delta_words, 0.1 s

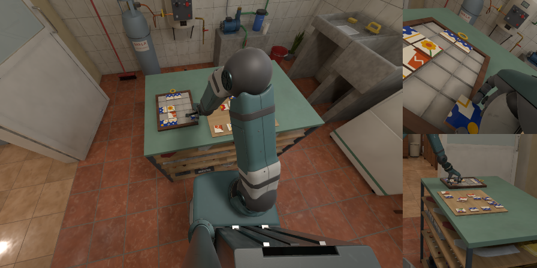R -43 686 526, -16 99 -3, -16 0 99, 28, tips 18 18 108, 16 78 108, 7 45 64. Base. Camera 723, 0 87 50, 100 0 0

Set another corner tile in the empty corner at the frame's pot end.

R left 24 down 4 near 4 ccw 3 close 15t499520491i504477490m500500499 B500500500
